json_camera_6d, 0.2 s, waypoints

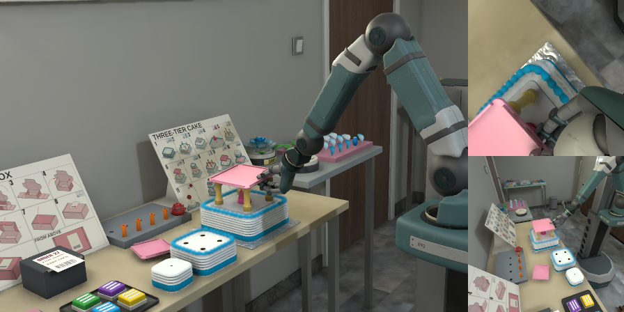R 83 72 1649, -77 5 64, 27 93 25, 0, tips 15 38 124, 24 53 125, 6 52 125. Base. Camera 1413, -5 -97 -25
{"arm": {"position": [0.083, 0.072, 1.649], "rotation": [0.577, -0.366, 0.730, 0.271, 0.929, 0.252], "gripper": 0.000, "thumb": [0.015, 0.038, 0.124], "index": [0.024, 0.053, 0.125], "middle": [0.006, 0.052, 0.125]}, "base": [0.000, 0.000, 0.000]}

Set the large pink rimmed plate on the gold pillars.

{"arm": {"position": [0.081, 0.073, 1.649], "rotation": [0.576, -0.365, 0.732, 0.268, 0.930, 0.253], "gripper": 0.000, "thumb": [0.016, 0.051, 0.119], "index": [0.021, 0.044, 0.121], "middle": [0.005, 0.046, 0.122]}, "base": [0.000, 0.000, 0.000]}
